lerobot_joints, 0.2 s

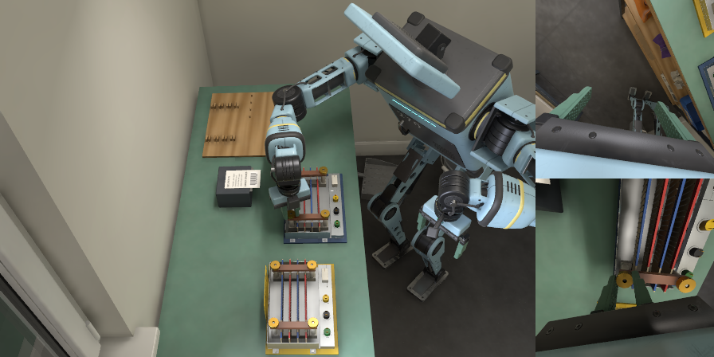R joints 114 14 -77 69 80 -99 166, 606 -80 90, -1 0 -100, -92 39 1, 26. L joints 141 65 -92 118 106 -101 54, 430 316 201, -1 0 -100, 0 -100 0, 110. Torso joints 358. Base. Camera 1243 713 1445, -38 -53 -76, -76 64 -7
{"right_j1.pos": 113.9, "right_j2.pos": 14.3, "right_j3.pos": -76.6, "right_j4.pos": 69.1, "right_j5.pos": 79.9, "right_j6.pos": -98.9, "right_j7.pos": 166.3, "right_grip.pos": 23, "left_j1.pos": 140.7, "left_j2.pos": 65.4, "left_j3.pos": -92.0, "left_j4.pos": 117.7, "left_j5.pos": 105.7, "left_j6.pos": -100.5, "left_j7.pos": 53.7, "left_grip.pos": 100, "t1.pos": 358.3, "forward.pos": 0.0, "left.pos": 0.0, "turn_left.pos": 0.0}

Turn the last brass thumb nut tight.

{"right_j1.pos": 114.1, "right_j2.pos": 14.3, "right_j3.pos": -76.5, "right_j4.pos": 69.0, "right_j5.pos": 80.0, "right_j6.pos": -99.1, "right_j7.pos": 161.8, "right_grip.pos": 37, "left_j1.pos": 140.7, "left_j2.pos": 65.4, "left_j3.pos": -92.0, "left_j4.pos": 117.7, "left_j5.pos": 105.7, "left_j6.pos": -100.5, "left_j7.pos": 53.7, "left_grip.pos": 100, "t1.pos": 358.5, "forward.pos": 0.0, "left.pos": 0.0, "turn_left.pos": 0.0}
